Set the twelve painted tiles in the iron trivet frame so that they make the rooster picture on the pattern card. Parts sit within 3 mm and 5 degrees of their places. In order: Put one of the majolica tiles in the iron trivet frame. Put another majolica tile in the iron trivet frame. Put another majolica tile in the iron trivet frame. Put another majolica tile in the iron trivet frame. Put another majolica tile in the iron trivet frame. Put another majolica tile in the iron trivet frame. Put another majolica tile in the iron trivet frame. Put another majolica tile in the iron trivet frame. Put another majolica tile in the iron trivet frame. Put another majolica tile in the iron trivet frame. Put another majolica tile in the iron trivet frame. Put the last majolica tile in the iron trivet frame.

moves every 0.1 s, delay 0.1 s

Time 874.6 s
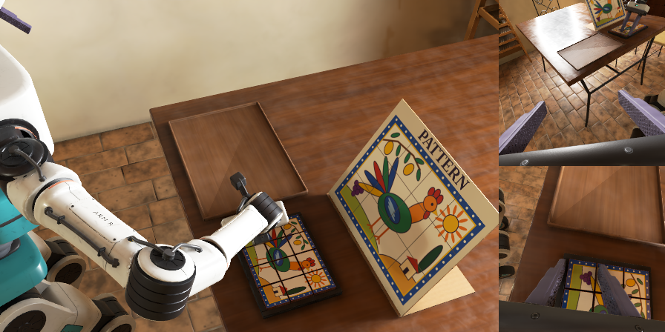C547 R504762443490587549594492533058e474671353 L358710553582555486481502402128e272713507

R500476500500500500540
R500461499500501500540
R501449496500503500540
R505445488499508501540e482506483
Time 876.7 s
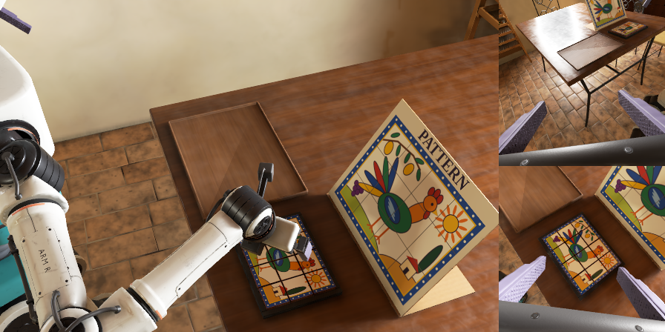C547 R517727410520588543591500458128e447679333 L358710553582555486481502402128e272713507

hold
hold
hold
hold
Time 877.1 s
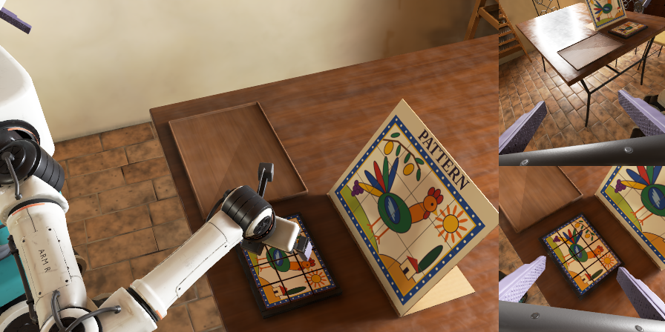C547 R517727410520588543591500458128e447679333 L358710553582555486481502402128e272713507

done
